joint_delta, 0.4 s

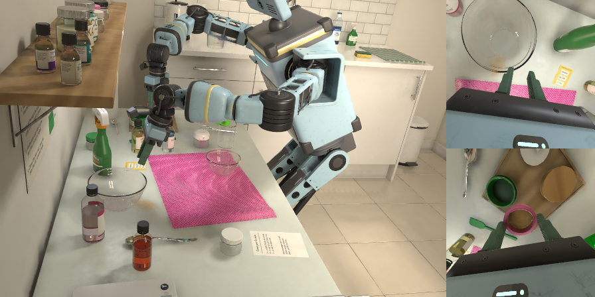R joints 133 24 -117 89 104 -70 -84, 552 -126 111, 0 0 -100, -59 -81 0, 66. L joints 113 58 -88 90 75 -71 37, 617 387 122, 34 2 -94, 6 -100 1, 30. Torso joints 376. Base. Camera 648 1534 714, -21 -88 -43, -98 18 10

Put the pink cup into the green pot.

R473474516404510479438497 B500500500
